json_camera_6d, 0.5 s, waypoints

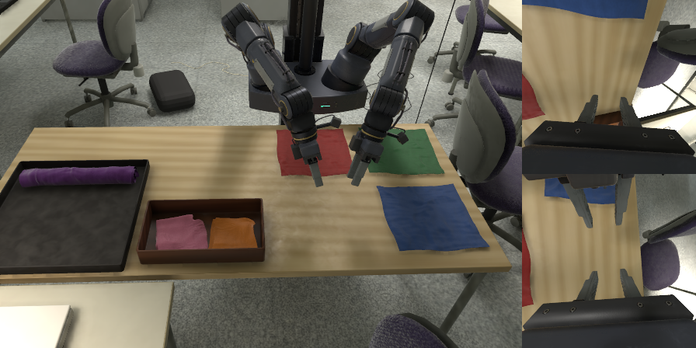R 156 12 1133, 30 88 38, 3 39 -92, 40. L 259 10 1137, -29 88 37, 4 39 -92, 40. Base. Camera 927, 1 -74 -67
{"right": {"position": [0.156, 0.012, 1.133], "rotation": [0.955, -0.285, -0.086, 0.034, 0.391, -0.920], "gripper": 0.040}, "left": {"position": [0.259, 0.010, 1.137], "rotation": [0.955, 0.257, 0.147, 0.036, 0.393, -0.919], "gripper": 0.040}, "base": [0.000, 0.000, 0.000]}

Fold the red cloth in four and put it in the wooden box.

{"right": {"position": [0.108, -0.088, 1.279], "rotation": [0.992, -0.118, -0.036, 0.036, 0.556, -0.831], "gripper": 0.040}, "left": {"position": [0.288, -0.091, 1.286], "rotation": [0.991, 0.090, 0.096, 0.030, 0.555, -0.831], "gripper": 0.040}, "base": [0.000, 0.000, 0.000]}
